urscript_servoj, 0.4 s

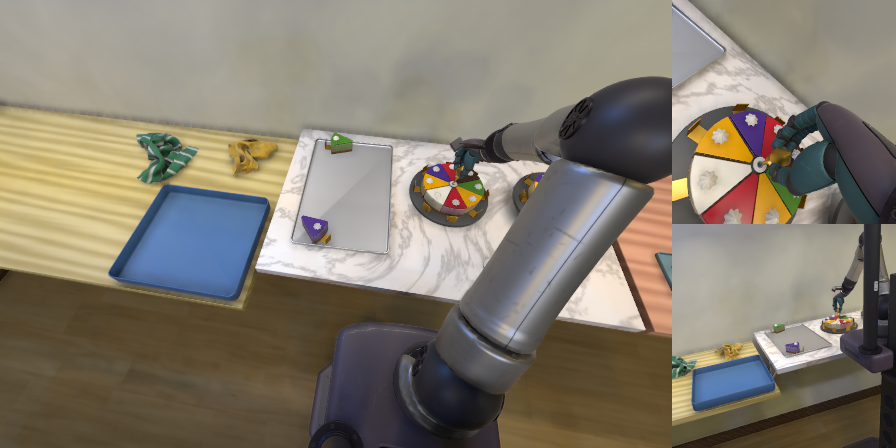R joints 21 39 6 92 34 17 -52, 636 -112 121, 0 0 -100, 100 9 0, 16, tips 15 31 124, 25 61 125, 6 63 125, -10 43 56, -22 42 51. Torso joints 728. Base. Camera 11 163 740, 53 8 -85, 15 -99 0
servoj([0.3648, 0.6736, 0.1057, 1.6111, 0.5867, 0.3026, -0.9016])
rq_move(213)
set_thumb([0.015, 0.031, 0.124])
set_index([0.025, 0.061, 0.125])
set_middle([0.006, 0.063, 0.125])
set_ring([-0.010, 0.043, 0.056])
set_little([-0.022, 0.042, 0.051])
set_torso([0.728])
set_base([0.000, 0.000, 0.0000])

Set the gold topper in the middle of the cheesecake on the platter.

servoj([0.4092, 0.7158, 0.1643, 1.6230, 0.6032, 0.2428, -0.9499])
rq_move(252)
set_thumb([0.017, 0.047, 0.119])
set_index([0.023, 0.052, 0.122])
set_middle([0.006, 0.055, 0.122])
set_ring([-0.010, 0.044, 0.055])
set_little([-0.021, 0.042, 0.051])
set_base([0.000, 0.000, 0.0001])
